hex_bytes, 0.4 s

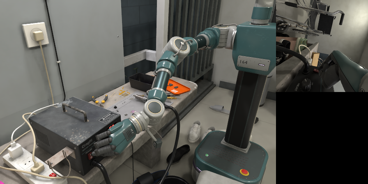R -139 429 465, -91 42 1, -10 -19 -98, 0, tips 21 44 80, 17 47 124, 7 43 74, -10 40 66, -22 38 59. Camera 517, -1 44 90, 100 2 0

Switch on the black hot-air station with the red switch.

91292B6337FE8007FFFFF800800800800800800800800800800800800800800800
